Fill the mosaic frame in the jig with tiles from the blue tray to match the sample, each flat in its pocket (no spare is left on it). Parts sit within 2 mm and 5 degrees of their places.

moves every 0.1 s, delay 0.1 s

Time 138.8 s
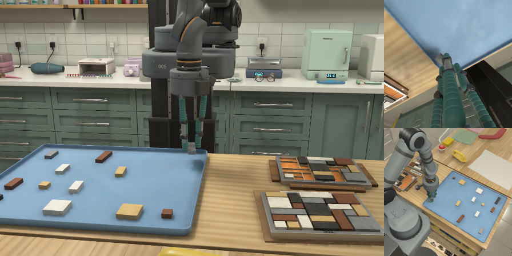C518 R501585491500600500400500492031e506456509

R533494490500482500500
R533498491499483500500
R533499490500483499500
R532500490500482499500
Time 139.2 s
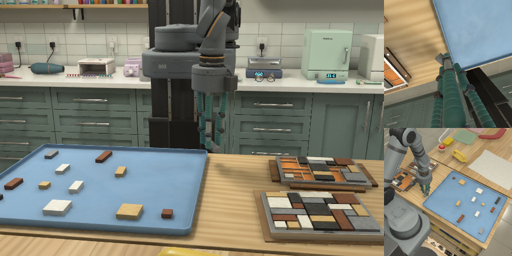C518 R515583487499600500406499466031e517454509

R533500490500482499500
R533500491500482500500
R533500490500482500500
R533500491500483499500
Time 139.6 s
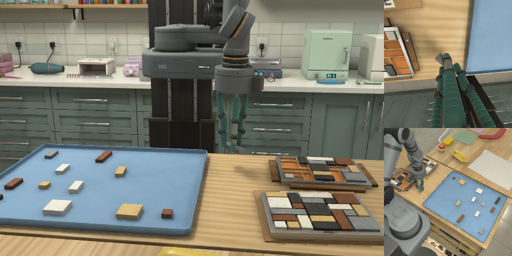C518 R531583482499600500421499439031e530456508

R533500490500483499500e520506501
R532500490499482499500
R532500491499482499500
R533500490500483500500
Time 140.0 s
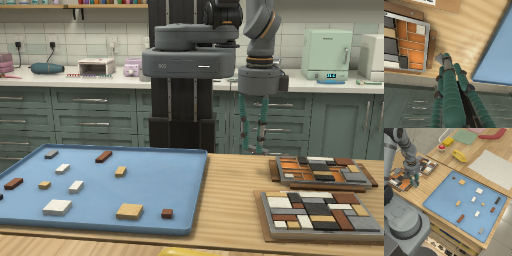C518 R544583479499600500437500422031e536458508

R532501489500483500500
R533502490500482499500
R532503491500482499500
R529505492499483499500
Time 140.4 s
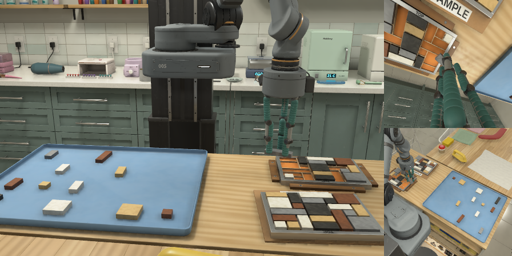C518 R558583474499600501460500408031e545461506

R525508493499483499500
R517510494500485499500
R509511496500489500500
R504510499500493499500
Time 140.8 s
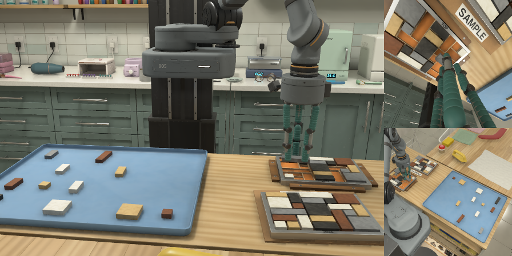C518 R567587472499600500483500401031e551466504

R501506500
R500504500500499500500
hold
R500501500
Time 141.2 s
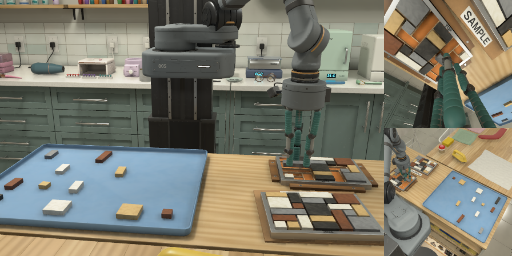C518 R568590472500600500488500401031e552468502

hold
hold
hold
R500502500
R500505501
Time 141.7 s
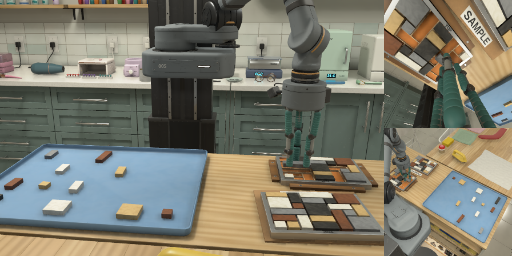C518 R568590472500600500488500401031e552469502

R500506501
R500505500
R500505499
R500505500
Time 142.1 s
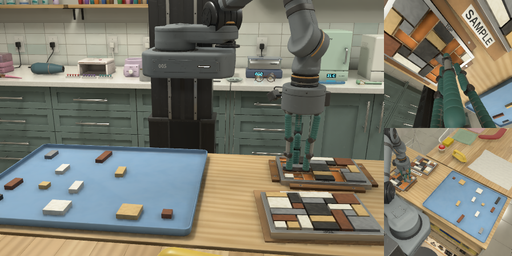C518 R568593472499600500488500401031e553470501

R499504500
hold
hold
R500500500
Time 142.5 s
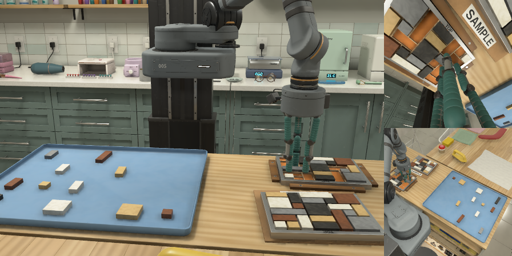C518 R568594472500600500487500401031e553471501

R500500500500500500510
R500500500500500500508
hold
hold
R500499500
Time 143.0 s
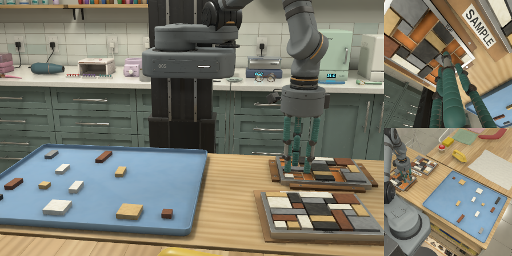C518 R568594472500600500487500401039e553471501

R500492500
R497483500
R485478499500501500500
R471477497500502500500e479482505
